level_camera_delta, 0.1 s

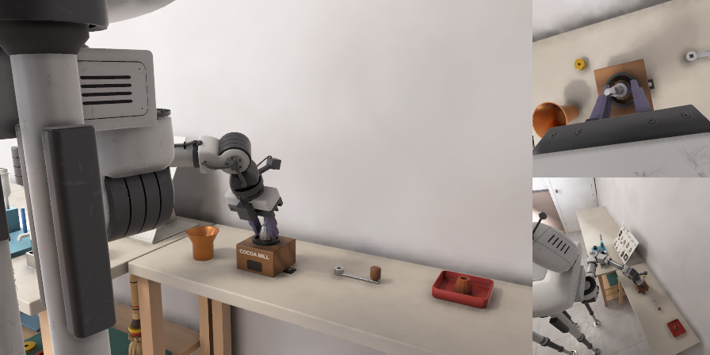R -5 339 992, 27 86 43, 84 0 -54, 33. Base. Camera 425, 0 21 98, 100 1 0

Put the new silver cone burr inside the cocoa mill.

R500500500500500500540 B500500500
